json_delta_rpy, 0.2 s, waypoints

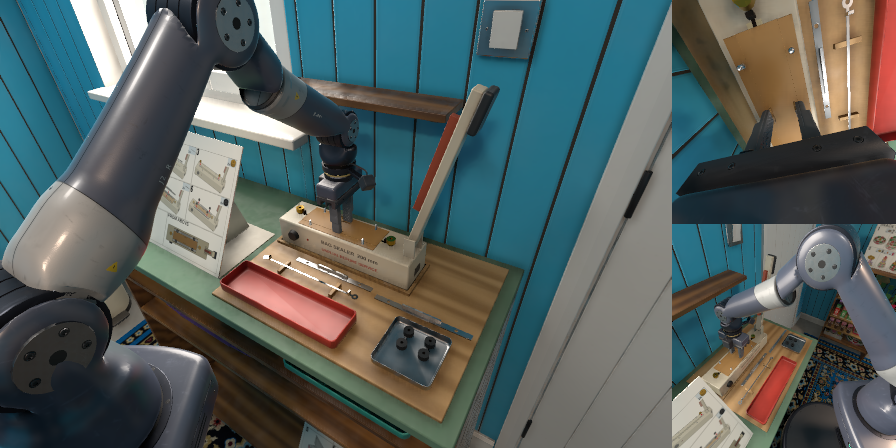R 531 -289 95, 0 0 -100, -84 54 0, 35. Base. Camera -168 -311 600, 81 4 -59, 1 -100 -6

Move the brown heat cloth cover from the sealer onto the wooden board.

{"arm": {"position": {"x": 0.0, "y": 0.0, "z": 10.0}, "rotation": {"roll": 0.0, "pitch": -0.2, "yaw": -0.5}, "grip": 0.24}, "base": {"forward": 0.2, "left": 0.3, "turn_left": 0.0}}
